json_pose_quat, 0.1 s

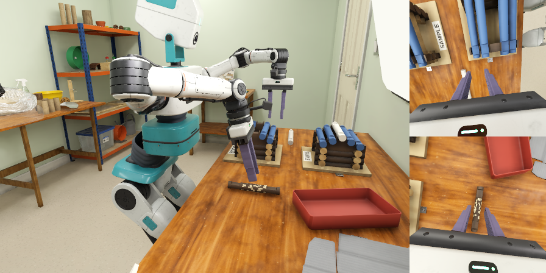R 418 -271 59, 26 0 -97, -3 -100 -1, 40. L 464 194 141, 0 0 -100, -100 3 0, 40. Base. Camera 489 -1011 404, -28 92 -29, 96 28 -2
{"right": {"position": [0.418, -0.271, 0.059], "rotation": [0.001, -0.992, 0.014, -0.129], "gripper": 0.040}, "left": {"position": [0.464, 0.194, 0.141], "rotation": [0.003, 0.696, -0.718, 0.001], "gripper": 0.040}, "base": [0.000, 0.000, 0.000]}

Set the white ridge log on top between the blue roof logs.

{"right": {"position": [0.418, -0.271, 0.060], "rotation": [0.000, -0.992, 0.015, -0.128]}, "left": {"position": [0.491, 0.234, 0.130], "rotation": [-0.001, 0.696, -0.718, 0.001]}}
